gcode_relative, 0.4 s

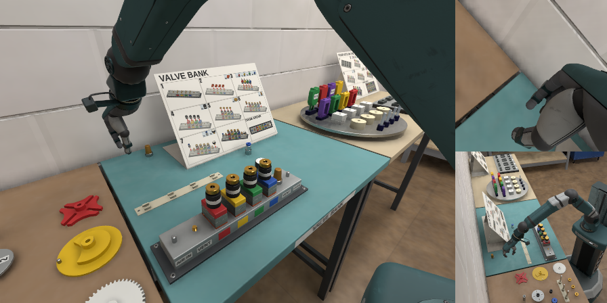R 694 -210 110, -1 1 -100, 94 -34 -1, 20, tips 14 22 124, 15 71 125, 6 44 74. Base. Camera 238 138 360, 36 -80 -47, -92 -40 -2

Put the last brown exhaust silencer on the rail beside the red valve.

G91 G1 X35.4 Y-76.2 Z-24.1 A0.1 B0.0 C-4.8 S19.6
